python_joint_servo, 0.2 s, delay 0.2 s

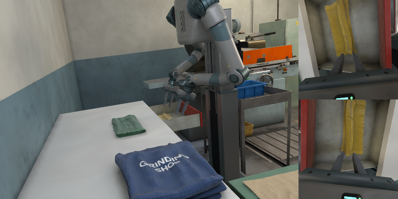R joints -52 27 0 118 -156 41 -80, 171 -337 782, 37 16 -92, 93 -3 37, 34. L joints -24 7 -62 106 -33 -71 153, 161 -77 782, 37 -15 -92, -93 -3 -37, 34. Torso joints 941. Base. Camera 683 1445 1287, -20 -95 -23, -97 23 -11
right.servo_j([-0.901, 0.470, 0.002, 2.060, -2.727, 0.719, -1.393])
right.gripper.move(0.034)
left.servo_j([-0.421, 0.115, -1.073, 1.854, -0.583, -1.232, 2.674])
left.gripper.move(0.034)
torso.move(0.941)
base.move(0.000, 0.000, 0.000)

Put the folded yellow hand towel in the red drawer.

right.servo_j([-0.868, 0.471, -0.005, 2.069, -2.728, 0.784, -1.378])
right.gripper.move(0.017)
left.servo_j([-0.400, 0.107, -1.055, 1.862, -0.523, -1.251, 2.644])
left.gripper.move(0.017)
